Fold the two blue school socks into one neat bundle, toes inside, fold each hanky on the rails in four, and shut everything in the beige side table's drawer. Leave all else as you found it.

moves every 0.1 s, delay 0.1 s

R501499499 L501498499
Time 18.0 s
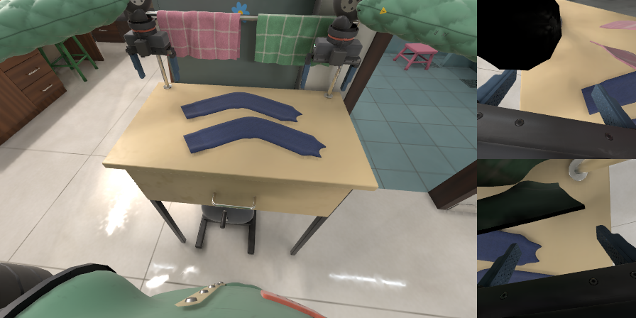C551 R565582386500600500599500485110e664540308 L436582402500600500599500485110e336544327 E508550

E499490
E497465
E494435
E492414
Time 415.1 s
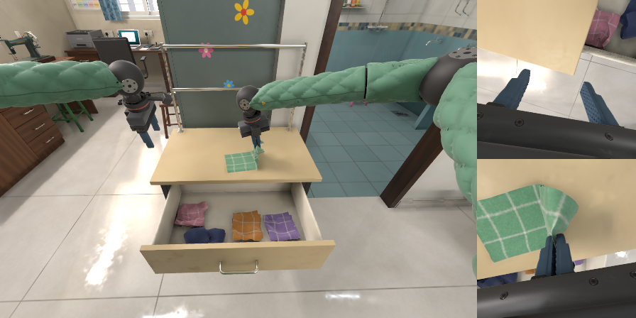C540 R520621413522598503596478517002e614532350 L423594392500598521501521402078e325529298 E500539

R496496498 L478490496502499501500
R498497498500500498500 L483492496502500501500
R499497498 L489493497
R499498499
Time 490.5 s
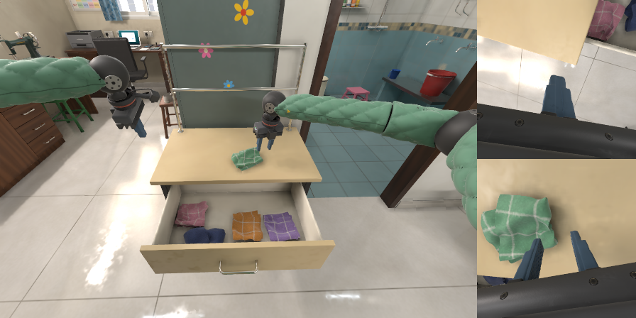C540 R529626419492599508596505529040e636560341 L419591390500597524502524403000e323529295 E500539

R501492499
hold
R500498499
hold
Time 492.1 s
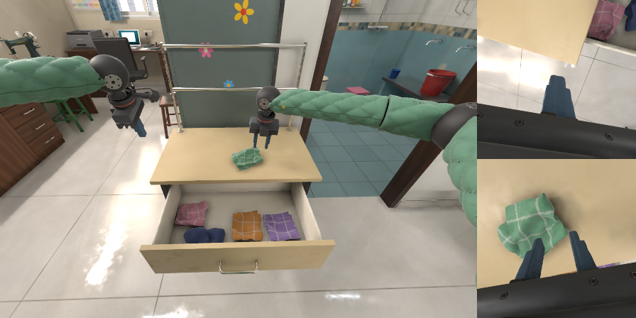C540 R524623416496600507599505487037e632557343 L419590390500597524502524403000e323528294 E500539

R494498495498517500497
R493499495499516500500
R493499494499516500500
R493499494498517500500
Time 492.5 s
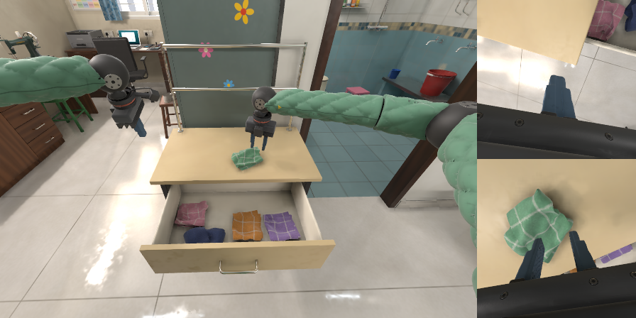C540 R520623415497600506593505463034e629557345 L419590390500597524502524403000e323528295 E500539

R493498494498517500500
R493499494498516500500
R493498494499516500500
R493499495499517499500
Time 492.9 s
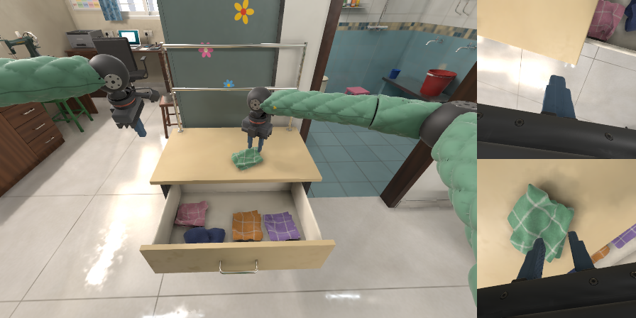C540 R517623412499600503581503442034e627558346 L419590390500597524502524403000e323528295 E500539

R493498495498517499497
R492499494498516500500
R493499494499516500500
R493499494499517500500
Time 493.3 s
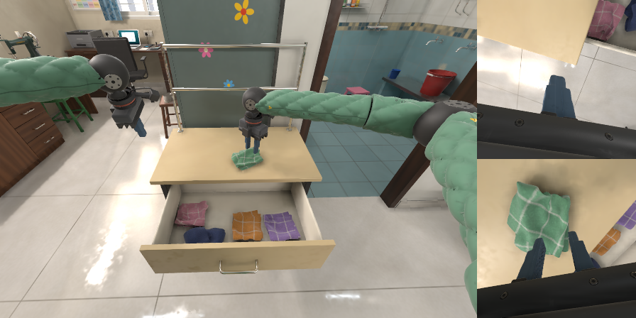C540 R514623411500600501565501424034e624558348 L419590390500597524502524403000e323528294 E500539

R492498494499517500500
R491500494499517500500
R490501494500516500500e488503506
R489503493500517500500e487504506
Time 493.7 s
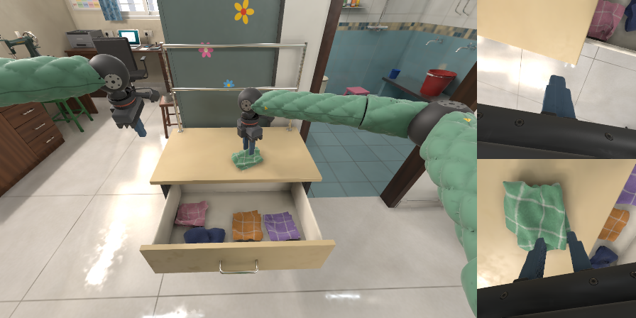C540 R510624409501600500544500410031e621559349 L419590390500597524502524403000e323528295 E500539

R488504493500517501500e487505506
R489507493500517501500
R490509494500516500497
R492508495500516500500
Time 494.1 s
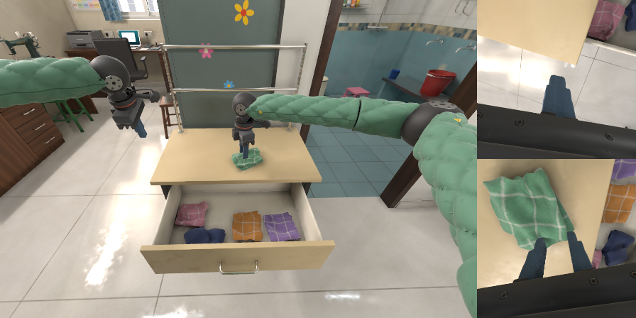C540 R505627406500600500521500402031e618560351 L419591390500597524502524403000e323528295 E500539

R494510496500516500500
R497512497501513500500
R499513499501508500500
R501515499500504500500
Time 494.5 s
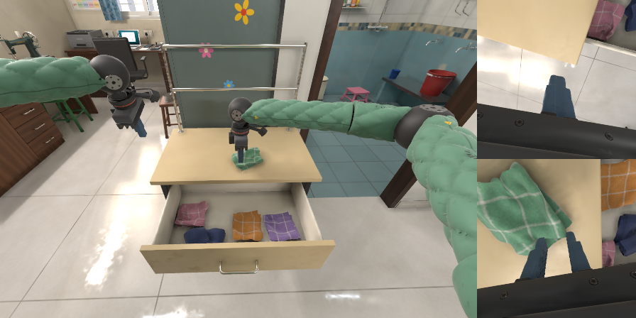C540 R502632405500600500501500400028e617563351 L419591390500597524502524403000e323528295 E500539

R501516499
R501514499
R501509499
hold
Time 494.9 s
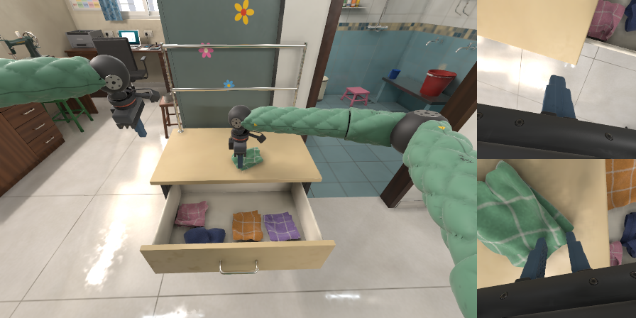C540 R503639405501600500499500400028e616567351 L419591390500597524502524403000e323528295 E500539

hold
hold
R501499499
R501500499
R501501499
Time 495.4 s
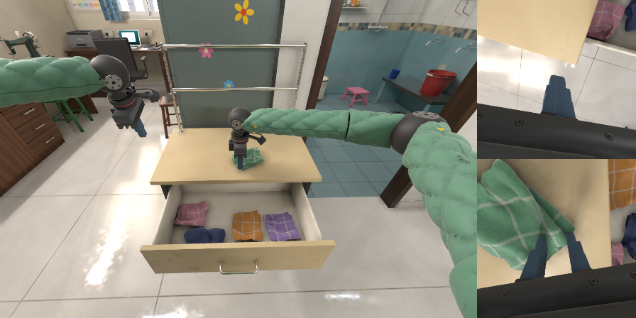C540 R503639405501600500499500400028e616567351 L419591390500597524502524403000e323528295 E500539

R501501499
R500501499
hold
R501501499
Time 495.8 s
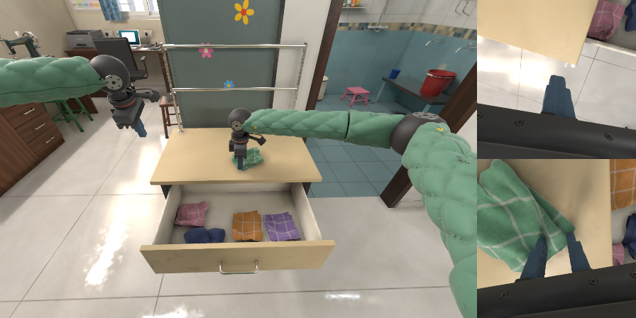C540 R502640405500600500499500400028e616567351 L419591390500597524502524403000e323528295 E500539

hold
hold
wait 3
R501500499500500500496
R501501499
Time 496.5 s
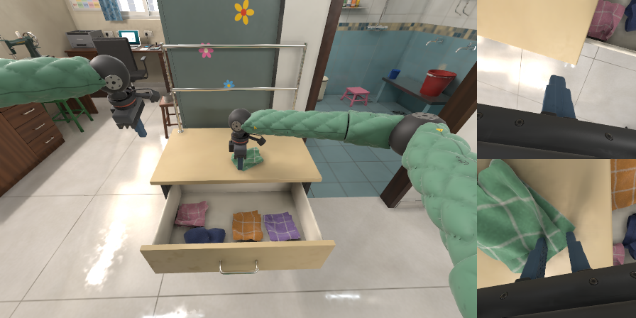C540 R503640405500600500499500400028e616567351 L419591390500597524502524403000e323528295 E500539

R501501499500500500495
hold
R501501499500500500497
R501501498500500500496
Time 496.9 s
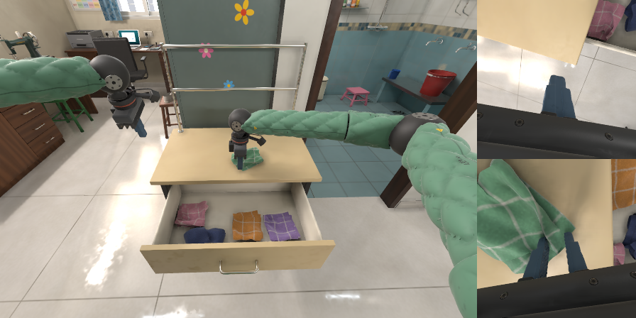C540 R503640406500600501499501400021e616568351 L419591390500597524502524403000e323528295 E500539

R501501498
hold
R501501499499500500497
R501501499499500500495
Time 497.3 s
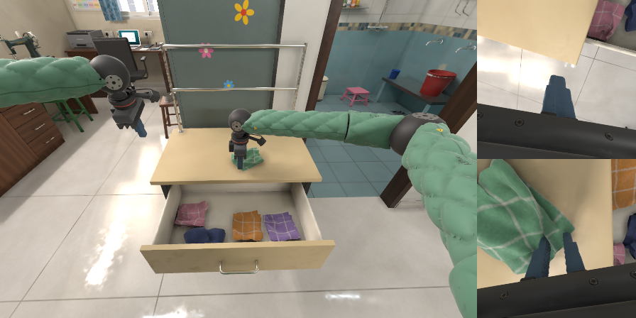C540 R503640405500600500499500400017e616568351 L419591390500597524502524403000e323528295 E500539

hold
R501501498
R501501498500500500497
R501501498500500500496
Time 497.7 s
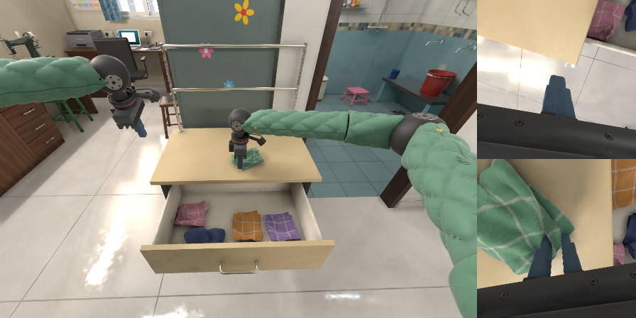C540 R503640405500600500499500400012e616568351 L419591390500597524502524403000e323528295 E500539

R501501499500500500496
hold
hold
R501501498500500500497
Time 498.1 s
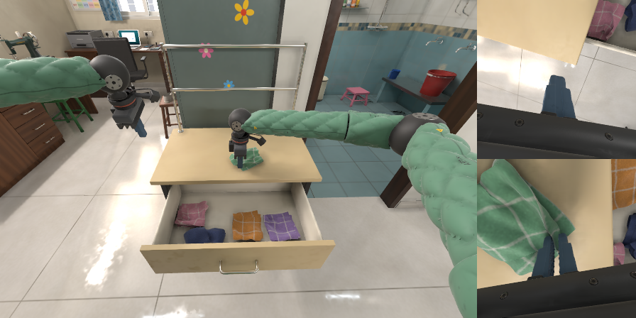C540 R503640406500600500499500400008e616568351 L419591390500597524502524403000e323528295 E500539

hold
R501501498500500500504
R501501499500500500495
hold
hold
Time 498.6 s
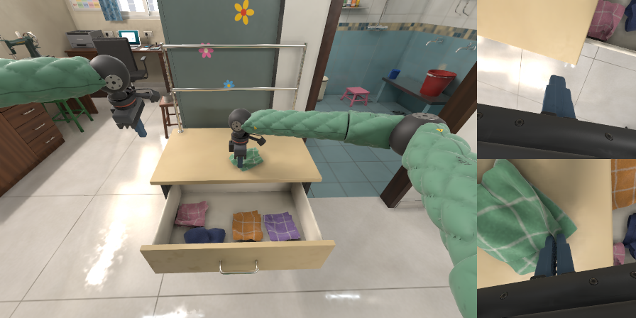C540 R502640406500600501499501400003e616568351 L419591390500597524502524403000e323528295 E500539

hold
hold
R501501498
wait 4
R502496499500501500500
R504491499499503500500
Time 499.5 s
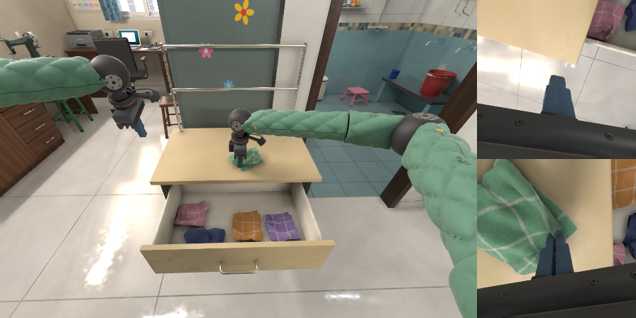C540 R503640405500600501498501400002e616567351 L419591390500597524502524403000e323528295 E500539

R505486500499505500500
R505483500500506500500
R505481500500506500500
R505481500500506500500
